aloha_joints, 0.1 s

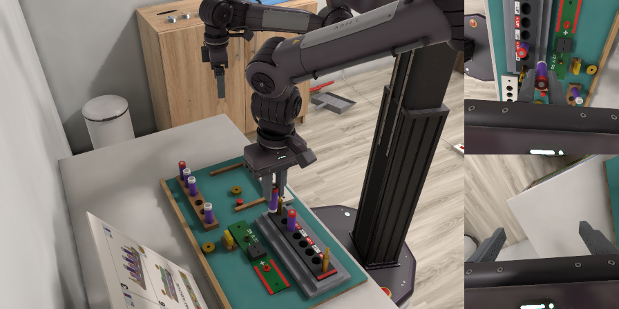R joints -2 -10 -2 106 -35 -107 35, 423 -134 160, 0 0 -100, 0 100 0, 110. L joints 84 74 -115 113 -61 -13 55, 356 339 157, 0 0 -100, 94 33 0, 17. Torso joints 875. Base. Camera 487 922 717, -7 -79 -61, -99 11 -3
[1.468, 1.299, -2.014, 1.981, -1.073, -0.233, 0.962, 0.15, -0.034, -0.167, -0.029, 1.846, -0.610, -1.867, 0.613, 1.00, 0.875, 0.000, 0.000, 0.000]

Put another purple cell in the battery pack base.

[1.440, 1.452, -2.034, 2.028, -1.034, -0.263, 0.841, 0.00, -0.032, -0.166, -0.029, 1.843, -0.610, -1.866, 0.613, 1.00, 0.875, 0.000, 0.000, 0.000]
